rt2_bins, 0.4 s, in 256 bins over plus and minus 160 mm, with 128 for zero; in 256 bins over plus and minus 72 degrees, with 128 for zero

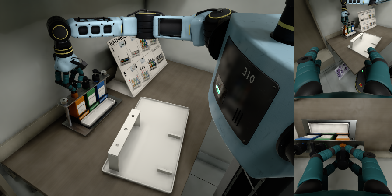R 558 -327 1044, -1 1 -100, 51 86 0, 8, tips 19 -13 130, 19 12 130, -19 8 130, -19 -9 130. L 326 283 1178, 37 -85 -37, -93 -37 -8, 112, tips 19 66 131, 19 -66 131, -19 -66 131, -19 66 131. Base. Camera 337 321 1506, -9 -77 -63, -100 7 5

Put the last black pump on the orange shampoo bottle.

0 127 128 127 128 128 128 255 128 128 128 128 128 128 128 128 128 128 128 128 128 128 128 128 128 128 0 128 128 128 128 128 128 128 128 128 128 128 128 128 128 128
